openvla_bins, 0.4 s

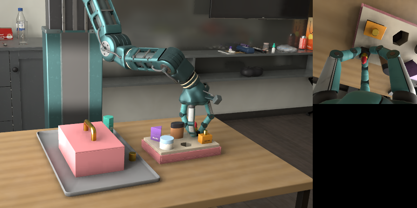R 123 84 1340, 4 95 30, -98 10 -20, 25, tips 0 -19 152, 19 11 152, -18 11 152. Base. Camera 514, 5 -96 -29

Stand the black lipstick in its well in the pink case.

128 128 128 128 128 128 57 128 121 130 137 133 131 118 133 131 128 128 128
